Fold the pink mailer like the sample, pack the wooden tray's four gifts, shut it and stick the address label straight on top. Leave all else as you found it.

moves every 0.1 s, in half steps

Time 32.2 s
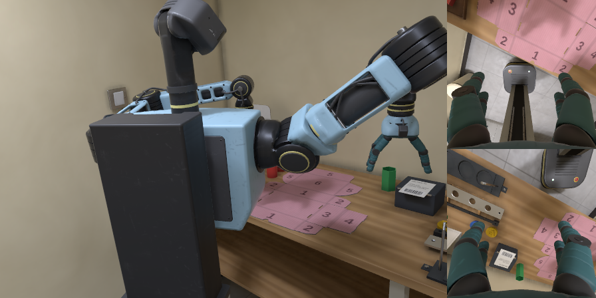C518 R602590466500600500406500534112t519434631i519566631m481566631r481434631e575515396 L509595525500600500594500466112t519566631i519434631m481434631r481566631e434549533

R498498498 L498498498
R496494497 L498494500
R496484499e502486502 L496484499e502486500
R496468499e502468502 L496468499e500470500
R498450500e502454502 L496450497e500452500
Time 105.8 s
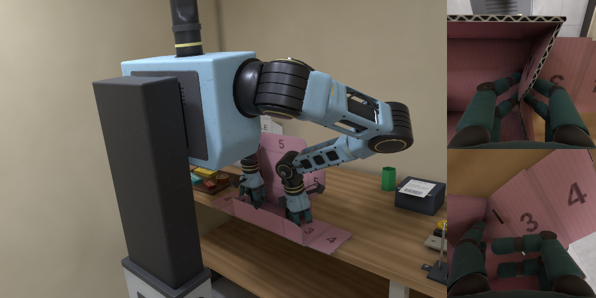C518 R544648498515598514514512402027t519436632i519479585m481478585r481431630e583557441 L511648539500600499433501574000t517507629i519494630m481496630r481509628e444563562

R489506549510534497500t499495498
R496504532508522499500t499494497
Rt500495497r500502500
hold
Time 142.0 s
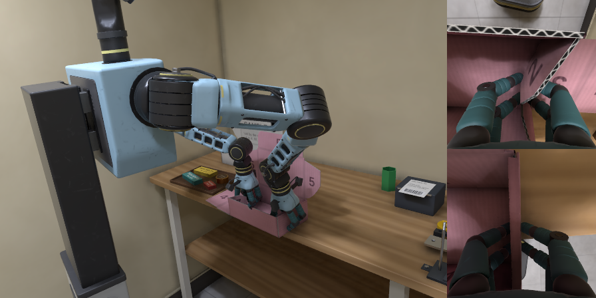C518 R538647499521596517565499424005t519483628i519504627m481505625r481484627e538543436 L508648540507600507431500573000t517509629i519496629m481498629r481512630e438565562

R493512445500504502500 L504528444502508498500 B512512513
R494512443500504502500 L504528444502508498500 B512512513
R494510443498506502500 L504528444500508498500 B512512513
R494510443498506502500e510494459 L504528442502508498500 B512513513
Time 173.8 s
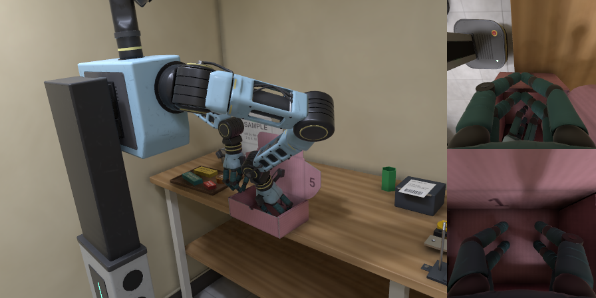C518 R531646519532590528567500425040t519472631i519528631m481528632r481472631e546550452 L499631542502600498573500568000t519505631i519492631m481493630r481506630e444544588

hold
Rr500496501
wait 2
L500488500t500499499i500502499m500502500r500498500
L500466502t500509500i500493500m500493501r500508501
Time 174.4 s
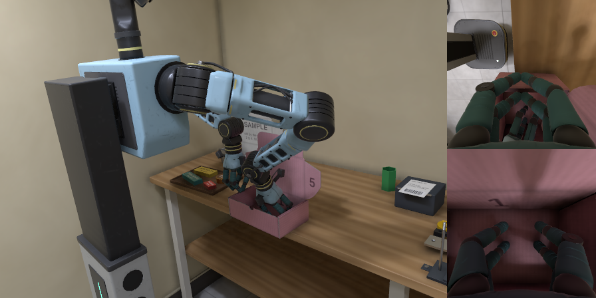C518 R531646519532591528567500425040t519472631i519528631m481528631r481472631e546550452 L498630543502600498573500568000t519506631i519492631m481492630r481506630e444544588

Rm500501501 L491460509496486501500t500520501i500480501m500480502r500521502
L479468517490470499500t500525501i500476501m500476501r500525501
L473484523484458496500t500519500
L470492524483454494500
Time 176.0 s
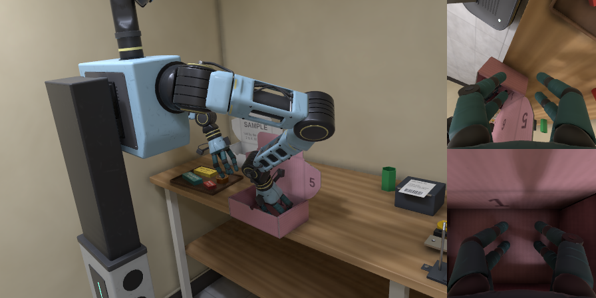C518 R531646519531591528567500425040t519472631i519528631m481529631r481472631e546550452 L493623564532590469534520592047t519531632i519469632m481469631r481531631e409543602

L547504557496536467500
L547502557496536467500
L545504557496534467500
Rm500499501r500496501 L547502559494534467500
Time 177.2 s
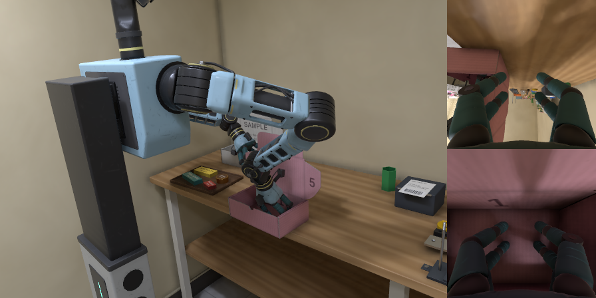C518 R531646519531591528567500425040t519472631i519528631m481528631r481471631e546550452 L520623575546570446574503567047t519531632i519469632m481469631r481531631e425557593

Rr500497501 L431500442e429482529
L422500435500500500500e426482526
L443494426494500497500e446492515
L472482424491500495500m500498500e467498508
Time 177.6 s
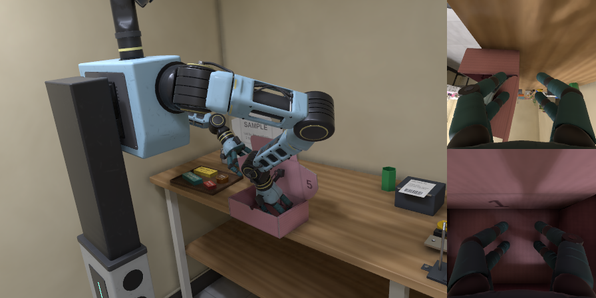C518 R531646519532591528567500425040t519472631i519528631m481528631r481472631e546550452 L509623565547570446573502568047t519531632i519469632m481472631r481531631e414554598

Rr500497502 L510462427489500492500e496498501
L537448432487502490500t500500499m500495500e518498498
L552450444489502490500m500493501
L553464455m500493501
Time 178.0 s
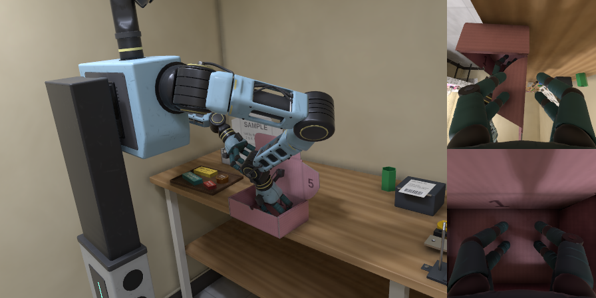C518 R531646519532591528567500425040t519472631i519528631m481529631r481472631e547550452 L514615554550564442574503567046t519531631i519469632m481470631r481531631e415554598

L538482473m500494501
Rm500497501 L520492485
hold
hold
Lm500501500
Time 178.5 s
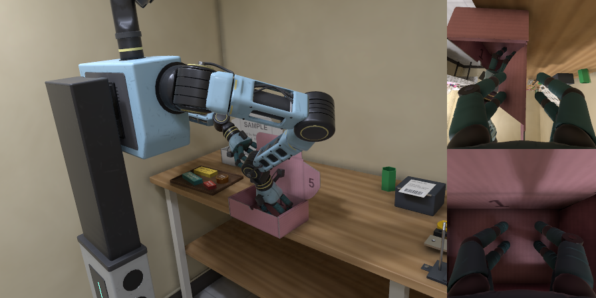C518 R531646519532591528567500425040t519472631i519528631m481529631r481472631e547550452 L517614552550563441574503567047t519531631i519469632m481466631r481531631e419554597

hold
L505502497t500496501i500506500m500499500r500495500
Rm500497500 L510502489m500499500
L518502484t500495501i500506500m500500499r500494500
Rm500496500 L525502481t500494500i500506500r500494500
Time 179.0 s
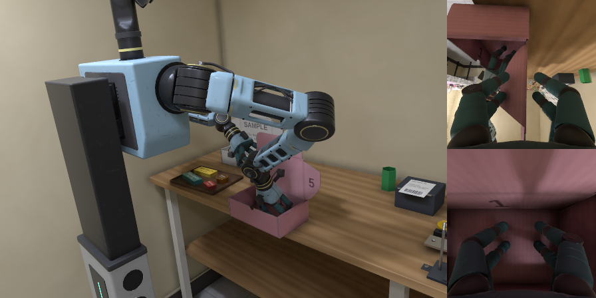C518 R531646519531591528567500425040t519472631i519528631m481529631r481472631e547550452 L518614550550563441574503567036t519526632i519474632m481466631r481526631e420554596

L526502483t500494500i500506500r500494500
L522500487t500493499i500506499r500494499
L515500494t500494500i500506500m500500501r500494500
L508500497t500494500i500506500r500494500
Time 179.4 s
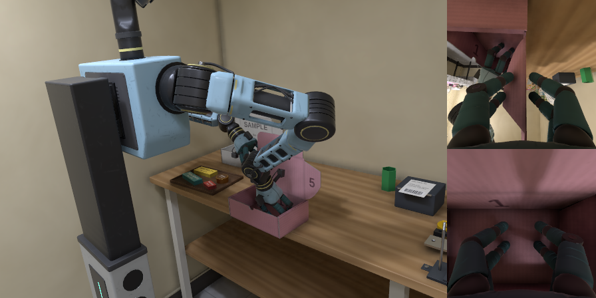C518 R531646519531591529567500426040t519472631i519528631m481529631r481472631e547550452 L522614548550563441574503567021t519518631i519481631m481465631r481519631e423555595

Rm500496501 Lt500495500i500505500r500495500
Lt500494500i500506500r500495500
L502502498t500494500i500500499r500495500
Rr500497501 Lt500499500r500495500
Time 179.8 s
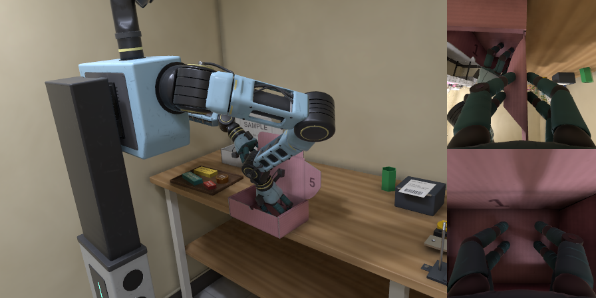C518 R531646519531591528567500425040t519472631i519528631m481528631r481472631e547550452 L522614548550563441574503567014t519513632i519483632m481465631r481514631e423555595

L502502498i500500499r500495500
Rm500495501 Lt500498499r500499500
Lt500490496i500512496m500512498r500489495
Lt500484493i500523490m500524494r500479489
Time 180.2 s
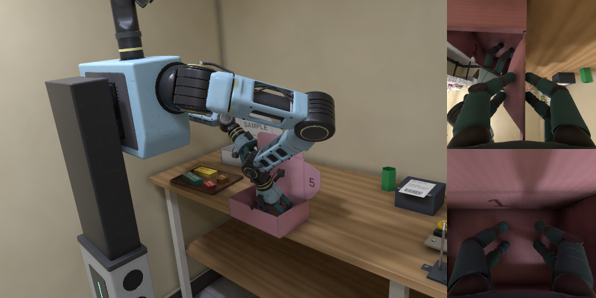C518 R531646519532591528567500425040t519472631i519528631m481528631r481471631e547550452 L522614548550563441574503567009t519510630i519485631m481469631r481509630e423555595

Lt500481490i500529485m500532490r500473484
Lt500485492m500523492r500480488
Lt500486494i500526486m500515495r500484492
Rm500497501r500499502 Lr500485492
hold
Lt500488494i500523488m500512496r500487493
Rr500499501 Lt500486492i500526485m500515494r500485491
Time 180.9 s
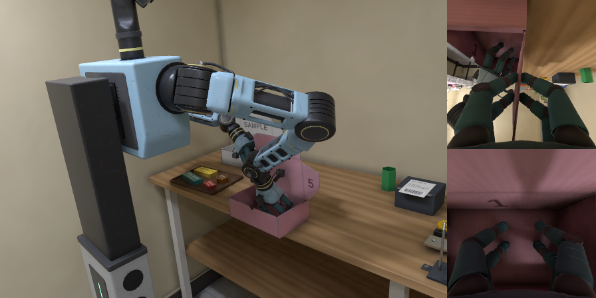C518 R531646519532591528567500425040t519472631i519528631m481528631r481471631e547550452 L522614548550563441574503567000t519505629i519489630m481482628r481502628e424555595

hold
Lt500488494i500524487m500513495r500487493
Rr500500501 Lt500486493i500526485m500515494r500485492
Rm500497500
hold
Lm500516493
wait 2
R500500500500500500500r500500501
hold
Lr500486492
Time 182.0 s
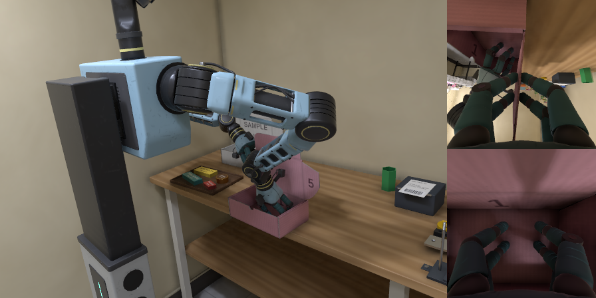C518 R531646519531591528567500426040t519472631i519528631m481528631r481472632e547550452 L522614548550563441574503567000t519504629i519489630m481482628r481502628e423555595

hold
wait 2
R498498500500500500500m500499500 Lt500487493r500487493
Rm500500501
Rm500501500
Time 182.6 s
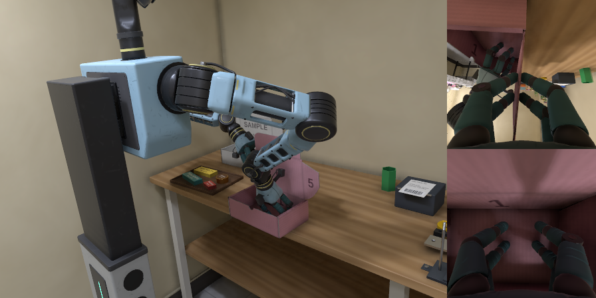C518 R531646519531591528567501426040t519472631i519528631m481526632r481472632e547550452 L522614548550563441574503567000t519504629i519489630m481482628r481502628e423555595

Rm500502500r500500499 Li500527484m500517492
R498500498t500497500i500503500m500505499r500497499 Lt500492496i500517492m500510496r500492496
L492498497t500499499i500503499m500502499r500499499
L489498494t500502500i500498500m500498500r500502500
Rm500502500r500499500 L487498490498500498500t500503500i500496500m500496500r500503500
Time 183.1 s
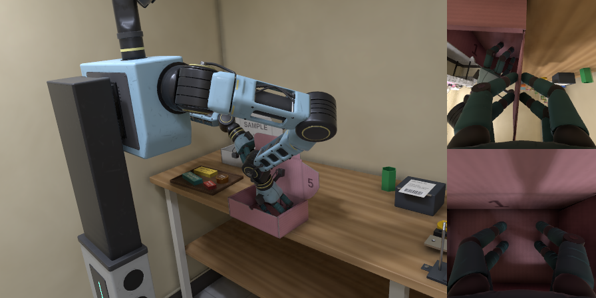C518 R531646519531591528567501426045t519469631i519530631m481530631r481469631e547550452 L522614548550563441574503567003t519506630i519487630m481481628r481503629e423554595

L480496495500500500500t500511501i500492500m500491501r500512501
L466492516503498506500t500521501i500482500m500480502r500525501
L450488540508496513500t500519501i500485501m500478502r500527501
L439484560512496518500i500492501m500480501r500518501
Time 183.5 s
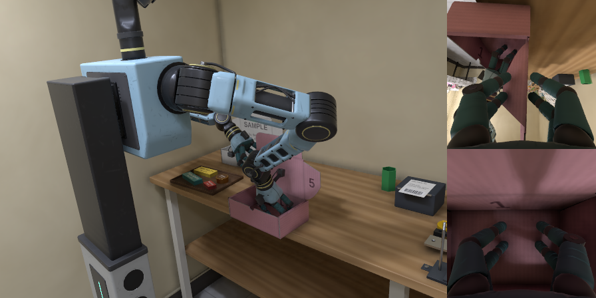C518 R531646519531591528567501426046t519469631i519531631m481531631r481469631e547550452 L517613550549565443573504568035t519524631i519474631m481464631r481524630e419552597

L432482557513494520500t500504500m500494500r500505500e456450526
L420482525515490526500m500504500r500499501
R500498498 L411482488514482532500m500510500
R504496499500500498500 L405480459513476536500m500511500
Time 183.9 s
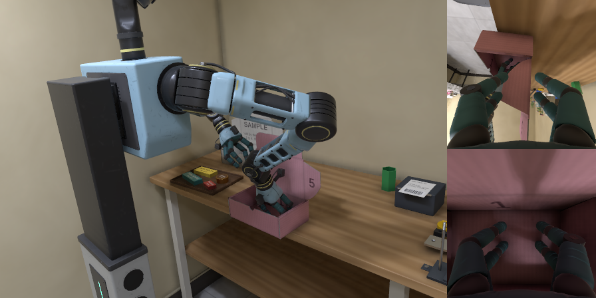C518 R531646519531591528567501426046t519469631i519531631m481531631r481469631e547550451 L505610556543576451568508573041t519528631i519472631m481461631r481529631e411544602

R501480492 L412486448513472536500m500511500r500499500
R484444482 L441496448510466532500
R468408469500500498500 L471508450506462527500
R454382464 L491516450505458523500
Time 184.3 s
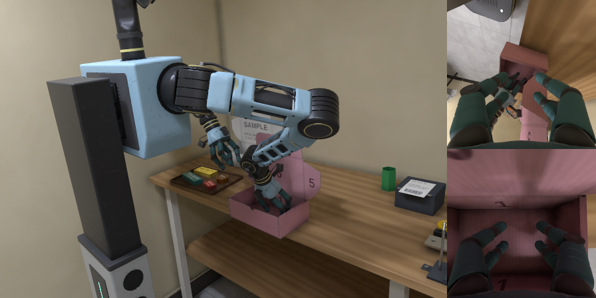C518 R529638517532590529567500426046t519469631i519531631m481531631r481469631e548547448 L493609549536586463552514584041t519528631i519472631m481471631r481528631e410538603

R461384458500504502500e510450453 L499518449505456521500
R483408449498514512500e507450434 L497518449505456521500
R510442445499524522500e499456419 L497518451505456521500
R530476443498532530500e492466412 L495518451505456521500
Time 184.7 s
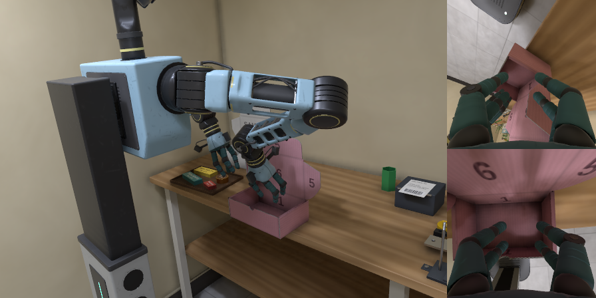C518 R525622509529592527562503422046t519469631i519531631m481531631r481469631e549539438 L493613541533591475527517595040t519528631i519472631m481471631r481528631e418540601

R542494445497536534500e486472413 L498516453506456519500
R546502446497536534500 L504516456506456519500
R546502446497536534500 L511516461506456519500
R543500447500536532500 L519516466504456519500
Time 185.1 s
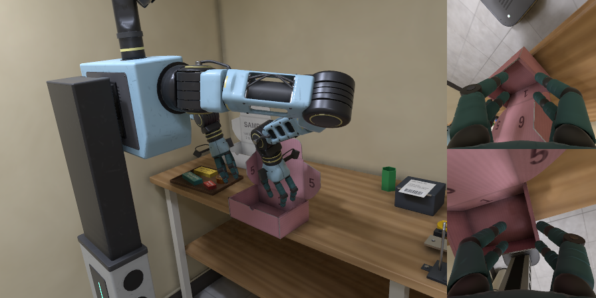C518 R532622500515597521544513411046t519469631i519531631m481531631r481469631e546535423 L494616534527595485501515599040t519528631i519472631m481471631r481528631e429544597

R543500447500536532500 L524516471504456519500
R543500447500536532500 L530516476504456519500
R544500445497536534500 L531516478504456519500
R544498445497536534500 L533516476502456518500
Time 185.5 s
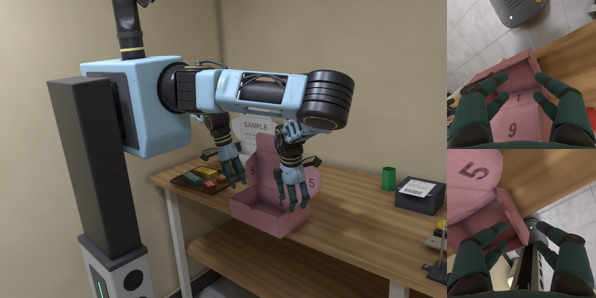C518 R539622491501598519522519404046t519469631i519531631m481531631r481469631e541533413 L498619530519598493475512596040t519528631i519472631m481471631r481528631e439548590

R542498445498536532500 L532516476502456518500
R543500451500536532500 L532514476502456518500e553514451
R545500464500534532500 L532512476504456517500e553508449
R549500480502536533500 L534516474504456519500
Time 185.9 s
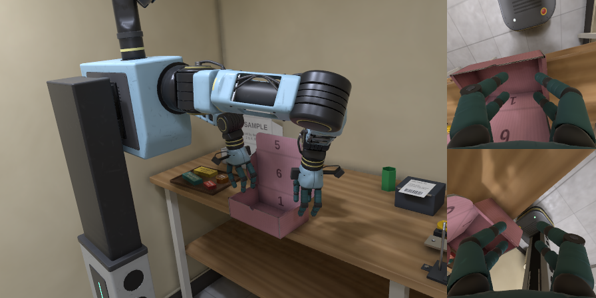C518 R547622483486597520498520402046t519469631i519531631m481531631r481469631e537532407 L504621526509600498450506586040t519528631i519472631m481471631r481528631e448551582

R553498499502534533500 L537532481504460517500
R554500517504536531500 L538566499502470512500
R556500532504536531500 L538596517501482506500
R557500538506536531500e533506557 L534610529
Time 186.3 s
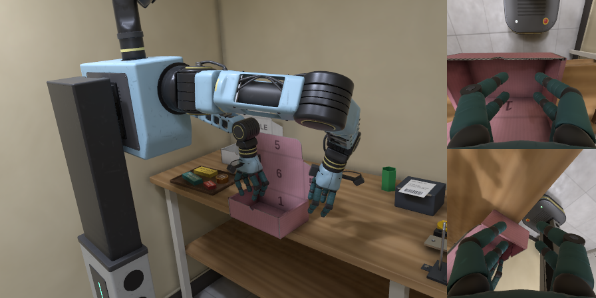C518 R555622483474593525478519404046t519469631i519531631m481531631r481469631e540533411 L510628524501600501435500576040t519528631i519472631m481471631r481528631e454555572

R557498540506536531500 L530606532500500498500
R559498538506536531500 L526586530
R558498536506536531500 L521566525501502496500
R558498536506536531500 L510546515
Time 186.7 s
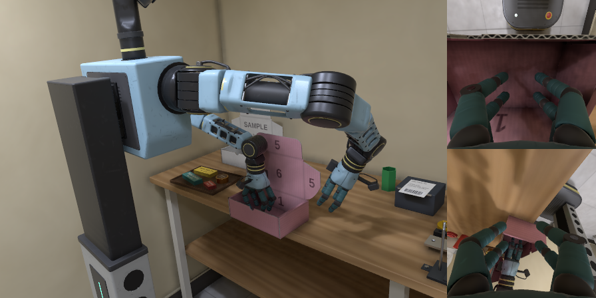C518 R566622490462586535453515413046t519469631i519531631m481531631r481469631e545535421 L516646529500600501434500575040t519528631i519472631m481471631r481528631e455562566

R560498534506536531500 L501530504
R564500533506536531500
R559500540506536529500
R536502561505532525500
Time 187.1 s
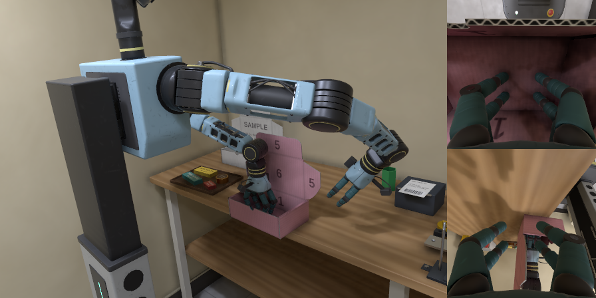C518 R576622496455576546434507425046t519469631i519531631m481531631r481469631e548541432 L516648530501600500434500575040t519528630i519472631m481471631r481528631e455563564

R504500577504524519500 Lt500500501
R473500583
R460498569500504502500
R470498544
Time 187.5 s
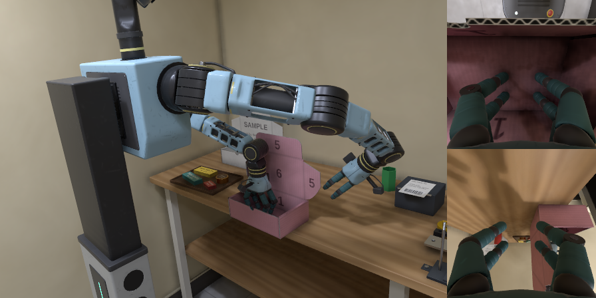C518 R575622509454572552426502432046t519469631i519531631m481531631r481469631e548544439 L516648530501600501434500575040t519528631i519472631m481471631r481528631e455563564

hold
Lt500500501
hold
Li500499501
hold
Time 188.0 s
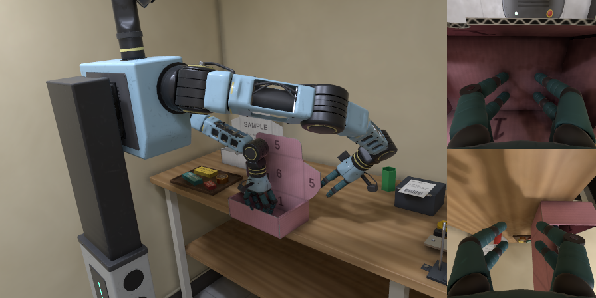C518 R573622512454572552427502432046t519469631i519531631m481531631r481469631e548544440 L516648530500600501434500575040t519528631i519472631m481471631r481528631e455563564

hold
hold
R498498502
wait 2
R484500482 L496516501
R467502461500498500500 L496520501
R445506446
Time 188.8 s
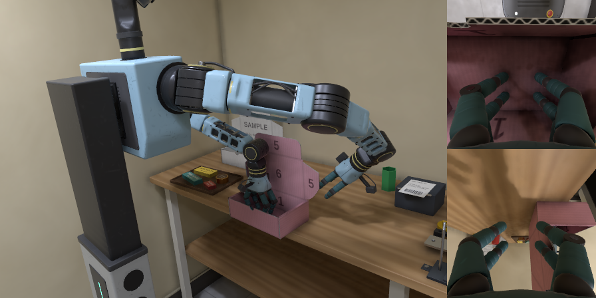C518 R570623508454573551427502432046t519469631i519531631m481531631r481469631e548543436 L516648530500600500434500575040t519528631i519472631m481471631r481528631e455563564

R429506446502498502500
R424496463505500505500
R425480488509500507500e489478448
R433460519511500510500m500504501e494478471
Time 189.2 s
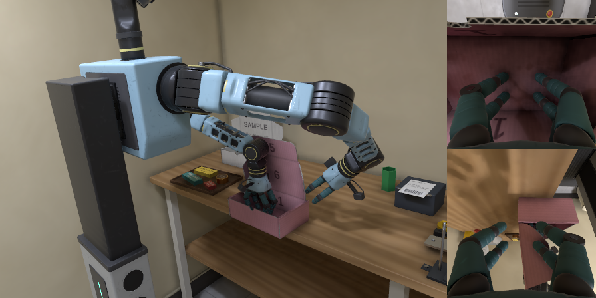C518 R558621503453570554427503432046t519469631i519531631m481527630r481469631e546540425 L516648530500600501434500575040t519528631i519472631m481472631r481528631e455563564

R442448543511498512500m500506501e498484488
R455452552509498509500 Lr500499500
R465466552m500506501
R477482535503500505500m500504500
